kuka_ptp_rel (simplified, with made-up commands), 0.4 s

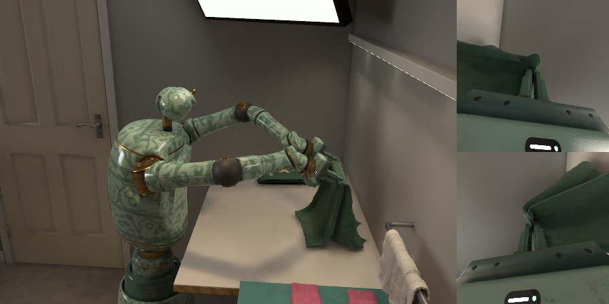R joints 117 25 -107 81 64 -47 -4, 748 -88 1089, 85 24 -47, -48 0 -88, 7. L joints 125 6 -124 69 79 -78 19, 752 117 1091, 83 33 -44, 48 -2 88, 6. Torso joints 261. Base. Camera 522 -1575 1708, -11 94 -33, 99 11 -1

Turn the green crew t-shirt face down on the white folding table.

R: PTP_REL {A1 -1.16, A2 -1.09, A3 2.27, A4 -3.90, A5 -9.68, A6 3.14, A7 1.58}
R: GRIP(4.4)
L: PTP_REL {A1 -1.16, A2 -1.01, A3 1.66, A4 -4.76, A5 -7.49, A6 1.08, A7 1.78}
L: GRIP(5.4)
